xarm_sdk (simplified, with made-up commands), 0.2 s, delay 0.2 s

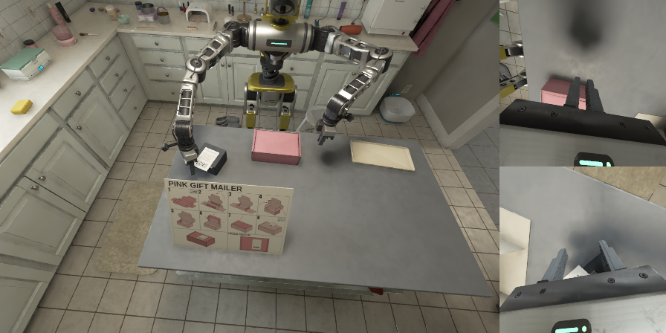R 635 -377 915, 21 -4 -98, -83 -53 -15, 60. L 502 212 997, 0 0 -100, 100 -4 0, 12. Base. Camera 1146 -100 1715, -56 -1 -83, -5 100 3
right.set_servo_cartesian([634.6, -377.0, 915.2, -171.1, -8.5, -58.6])
right.set_gripper_position(463)
left.set_servo_cartesian([502.0, 212.1, 996.7, -179.9, 0.0, 88.0])
left.set_gripper_position(92)
base.move(0.0, 0.0, 0.0)

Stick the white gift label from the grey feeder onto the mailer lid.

right.set_servo_cartesian([625.7, -373.7, 917.4, -172.6, -6.8, -58.4])
left.set_servo_cartesian([501.8, 212.1, 996.9, -179.9, 0.0, 88.0])
